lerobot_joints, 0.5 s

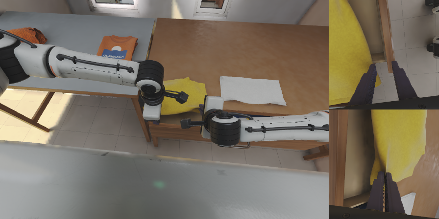R joints 63 38 -102 127 13 -86 9, 443 -119 173, 67 0 -74, 74 1 67, 4. L joints 78 25 -100 111 68 -80 -1, 388 63 165, 10 0 -99, -99 -1 -10, 34. Torso joints 374. Base. Head 6 60. Camera 136 6 671, 50 5 -87, 10 -100 0
{"right_j1.pos": 62.8, "right_j2.pos": 37.5, "right_j3.pos": -102.4, "right_j4.pos": 126.8, "right_j5.pos": 12.9, "right_j6.pos": -86.3, "right_j7.pos": 8.8, "right_grip.pos": 3, "left_j1.pos": 77.7, "left_j2.pos": 25.4, "left_j3.pos": -99.7, "left_j4.pos": 110.8, "left_j5.pos": 68.3, "left_j6.pos": -80.1, "left_j7.pos": -0.8, "left_grip.pos": 26, "t1.pos": 374.1, "forward.pos": 0.0, "left.pos": 0.0, "turn_left.pos": 0.0, "pan.pos": 5.6, "tilt.pos": 60.1}

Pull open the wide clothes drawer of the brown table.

{"right_j1.pos": 62.8, "right_j2.pos": 37.6, "right_j3.pos": -102.5, "right_j4.pos": 126.9, "right_j5.pos": 12.6, "right_j6.pos": -86.2, "right_j7.pos": 8.8, "right_grip.pos": 0, "left_j1.pos": 76.0, "left_j2.pos": 23.0, "left_j3.pos": -99.5, "left_j4.pos": 105.9, "left_j5.pos": 72.2, "left_j6.pos": -79.5, "left_j7.pos": -3.8, "left_grip.pos": 26, "t1.pos": 374.1, "forward.pos": 0.2, "left.pos": 0.0, "turn_left.pos": 0.0, "pan.pos": 5.6, "tilt.pos": 60.1}
